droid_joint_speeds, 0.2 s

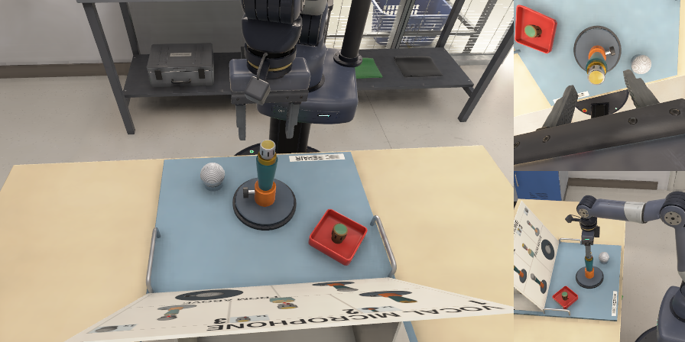R joints 6 27 74 0 79 -18, 522 -45 214, 0 0 -100, 21 -98 0, 67. Torso joints 455. Camera 957 -11 606, -66 -7 -75, -13 99 2

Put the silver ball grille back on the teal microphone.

[0.23, -0.09, -0.03, 0.00, 0.11, -0.38, 0.38, 0.000]
